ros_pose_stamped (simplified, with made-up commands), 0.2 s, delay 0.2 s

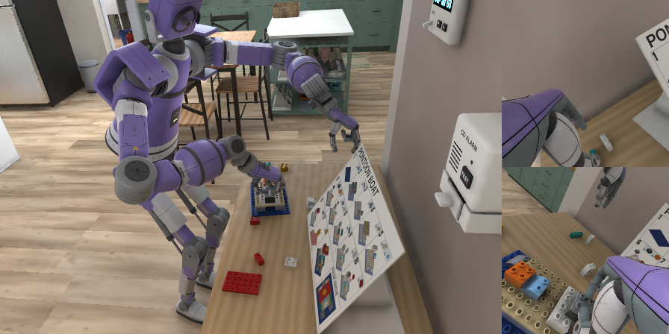R 433 -108 75, 1 2 -100, 89 46 1, 7, tips 18 31 106, 18 62 108, 6 44 63, -10 43 56. L 627 82 170, 3 -19 -98, -99 -16 0, 26, tips 15 -18 124, 15 -75 125, 7 -43 74, -10 -40 66. Base. Camera 789 -979 761, -37 77 -52, 92 39 -7
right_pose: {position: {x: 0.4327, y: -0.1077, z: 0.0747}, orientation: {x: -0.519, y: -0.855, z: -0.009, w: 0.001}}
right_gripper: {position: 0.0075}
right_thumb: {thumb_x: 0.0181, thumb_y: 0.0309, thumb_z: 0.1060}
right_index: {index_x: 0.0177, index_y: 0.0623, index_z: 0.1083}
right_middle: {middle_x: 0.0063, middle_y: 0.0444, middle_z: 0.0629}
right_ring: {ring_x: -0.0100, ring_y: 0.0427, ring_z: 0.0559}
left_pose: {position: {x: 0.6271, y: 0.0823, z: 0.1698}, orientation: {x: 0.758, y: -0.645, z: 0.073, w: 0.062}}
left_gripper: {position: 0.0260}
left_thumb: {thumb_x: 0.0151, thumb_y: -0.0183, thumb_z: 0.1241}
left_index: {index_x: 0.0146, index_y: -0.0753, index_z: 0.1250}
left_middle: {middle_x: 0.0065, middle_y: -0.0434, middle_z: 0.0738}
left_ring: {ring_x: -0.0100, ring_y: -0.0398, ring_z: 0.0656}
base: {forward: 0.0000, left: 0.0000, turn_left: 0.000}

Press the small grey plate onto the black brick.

right_pose: {position: {x: 0.4322, y: -0.1064, z: 0.0647}, orientation: {x: -0.518, y: -0.855, z: -0.007, w: 0.002}}
right_gripper: {position: 0.0000}
right_thumb: {thumb_x: 0.0180, thumb_y: 0.0339, thumb_z: 0.1046}
right_index: {index_x: 0.0188, index_y: 0.0564, index_z: 0.1059}
right_middle: {middle_x: 0.0063, middle_y: 0.0444, middle_z: 0.0628}
right_ring: {ring_x: -0.0100, ring_y: 0.0428, ring_z: 0.0558}
left_pose: {position: {x: 0.6275, y: 0.0823, z: 0.1693}, orientation: {x: 0.758, y: -0.645, z: 0.073, w: 0.062}}
left_gripper: {position: 0.0259}
left_thumb: {thumb_x: 0.0152, thumb_y: -0.0184, thumb_z: 0.1242}
left_index: {index_x: 0.0146, index_y: -0.0757, index_z: 0.1249}
left_middle: {middle_x: 0.0065, middle_y: -0.0434, middle_z: 0.0739}
left_ring: {ring_x: -0.0105, ring_y: -0.0400, ring_z: 0.0652}
base: {forward: 0.0000, left: 0.0001, turn_left: 0.000}
